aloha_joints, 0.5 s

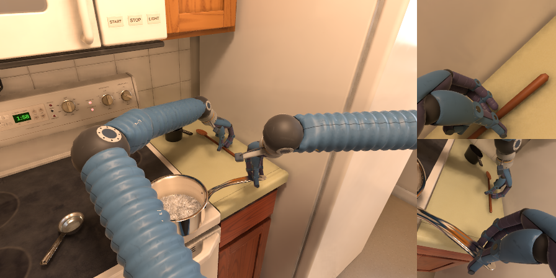R joints 122 4 -89 103 -104 84 -96, 582 271 122, 0 -3 -100, 96 29 0, 20, tips 14 27 145, 23 62 142, 6 63 142, -10 61 137. L joints -51 134 47 76 138 -41 -36, 913 400 9, 4 -4 -100, -73 68 -6, 24, tips 15 -23 145, 24 -62 142, 6 -62 142, -9 -32 69. Torso joints 235. Camera -33 323 631, 84 12 -53, 15 -99 1
[-0.891, 2.332, 0.822, 1.332, 2.409, -0.718, -0.634, 0.21, 0.015, -0.023, 0.145, 0.024, -0.062, 0.142, 0.006, -0.062, 0.142, -0.009, -0.032, 0.069, 2.121, 0.075, -1.560, 1.801, -1.818, 1.458, -1.677, 0.18, 0.014, 0.027, 0.145, 0.023, 0.062, 0.142, 0.006, 0.063, 0.142, -0.010, 0.061, 0.137, 0.235]

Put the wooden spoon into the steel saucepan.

[-0.839, 2.402, 0.768, 1.318, 2.379, -0.820, -0.551, 0.25, 0.015, -0.019, 0.144, 0.024, -0.063, 0.142, 0.006, -0.063, 0.142, -0.009, -0.032, 0.070, 2.122, 0.075, -1.560, 1.802, -1.819, 1.459, -1.676, 0.05, 0.016, 0.043, 0.145, 0.021, 0.052, 0.139, 0.006, 0.058, 0.140, -0.010, 0.059, 0.137, 0.235]
